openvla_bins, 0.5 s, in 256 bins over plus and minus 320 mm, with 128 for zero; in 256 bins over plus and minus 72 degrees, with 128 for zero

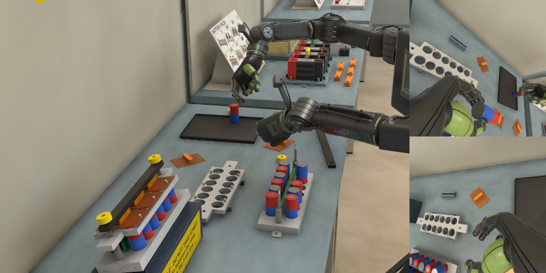R 140 -136 1815, 21 80 -57, -76 50 42, 43, tips 15 18 124, 24 76 125, 6 76 125, -10 41 66, -21 39 59. L 188 -43 1555, 24 -15 96, 83 -48 -28, 24, tips 15 -27 124, 24 -66 125, 6 -66 125, -10 -43 56, -22 -42 51. Base. Camera 822, -4 -91 -40

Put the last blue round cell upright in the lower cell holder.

122 122 176 171 104 138 114 128 128 128 128 128 128 128 128 128 128 128 128 128 128 128 135 135 125 107 147 171 22 128 128 128 128 128 128 128 128 128 128 128 128 128 128 128 128 128 128
